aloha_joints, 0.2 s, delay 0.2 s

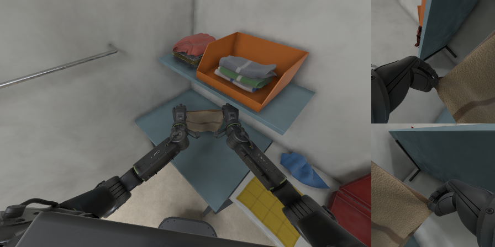R joints 23 26 -41 94 -42 -33 76, 640 -127 990, 76 8 -64, 64 6 76, 2, tips 14 37 102, 18 51 105, 4 51 105, -11 46 103, -24 48 92. L joints 20 13 -42 94 -55 -52 74, 614 84 989, 76 11 -64, -64 -9 -76, 0, tips 14 -38 102, 18 -51 105, 4 -50 105, -11 -44 102, -23 -46 91. Torso joints 822. Base. Head 7 50. Camera 129 9 1487, 63 8 -77, 12 -99 0
[0.349, 0.220, -0.736, 1.642, -0.964, -0.916, 1.294, 0.00, 0.014, -0.038, 0.102, 0.018, -0.051, 0.105, 0.004, -0.050, 0.105, -0.011, -0.044, 0.102, -0.023, -0.046, 0.091, 0.406, 0.449, -0.710, 1.633, -0.736, -0.577, 1.326, 0.02, 0.014, 0.037, 0.102, 0.018, 0.051, 0.105, 0.004, 0.051, 0.105, -0.011, 0.046, 0.103, -0.024, 0.048, 0.092, 0.822, 0.000, 0.000, 0.000, 0.122, 0.880]

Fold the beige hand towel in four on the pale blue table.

[0.349, 0.222, -0.736, 1.645, -0.962, -0.918, 1.291, 0.00, 0.015, -0.048, 0.098, 0.017, -0.041, 0.102, 0.004, -0.045, 0.103, -0.011, -0.044, 0.103, -0.023, -0.046, 0.091, 0.407, 0.450, -0.710, 1.636, -0.734, -0.579, 1.324, 0.00, 0.015, 0.046, 0.098, 0.017, 0.041, 0.102, 0.004, 0.046, 0.103, -0.011, 0.046, 0.103, -0.023, 0.048, 0.092, 0.821, 0.000, 0.000, 0.000, 0.123, 0.879]
